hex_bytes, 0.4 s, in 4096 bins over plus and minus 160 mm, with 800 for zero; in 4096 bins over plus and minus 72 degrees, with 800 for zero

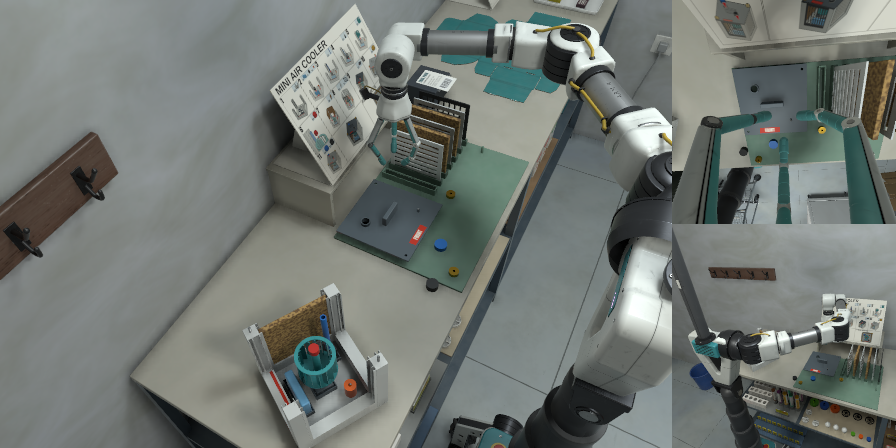R 78 994 1016, 1 100 -1, 90 0 43, 44, tips 0 -28 200, 24 14 199, -25 14 200. Base. Camera 1217, -5 78 63, 100 7 0

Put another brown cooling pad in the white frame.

AD9CA68377FD80B5EBBFB800800800800800800800800800800800800
